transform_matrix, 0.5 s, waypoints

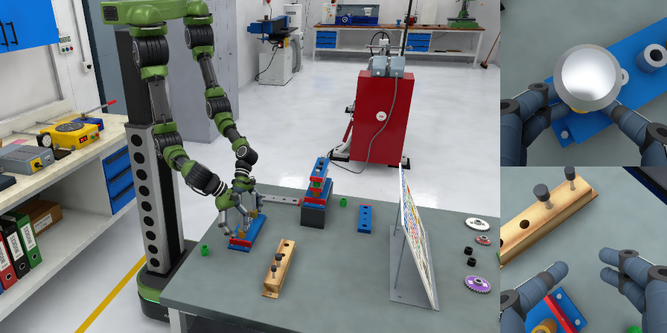R 555 -555 991, 47 -33 -82, -57 -82 0, 32, tips 0 -25 145, 12 24 147, -12 24 147. L 522 -304 915, 46 -29 -84, -55 -83 -2, 29, tips 0 23 145, 12 -24 147, -12 -22 146. Base. Camera 943 -1575 1760, -29 85 -43, 95 31 -1
right matrix: 0.671 -0.573 0.470 0.555 -0.466 -0.820 -0.333 -0.555 0.577 0.005 -0.817 0.991; gripper: 0.032; thumb: 0.000 -0.025 0.145; index: 0.012 0.024 0.147; middle: -0.012 0.024 0.147
left matrix: 0.696 -0.555 0.456 0.522 -0.474 -0.832 -0.288 -0.304 0.539 -0.016 -0.842 0.915; gripper: 0.029; thumb: 0.000 0.023 0.145; index: 0.012 -0.024 0.147; middle: -0.012 -0.022 0.146
base: 0.000 0.000 0.000

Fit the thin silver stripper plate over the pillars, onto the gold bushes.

right matrix: 0.710 -0.536 0.456 0.566 -0.432 -0.844 -0.319 -0.529 0.556 0.029 -0.831 0.994; gripper: 0.061; thumb: 0.000 -0.041 0.145; index: 0.012 0.041 0.147; middle: -0.012 0.040 0.147
left matrix: 0.695 -0.555 0.457 0.522 -0.475 -0.832 -0.288 -0.304 0.540 -0.016 -0.842 0.990; gripper: 0.031; thumb: 0.000 0.025 0.145; middle: -0.012 -0.024 0.146
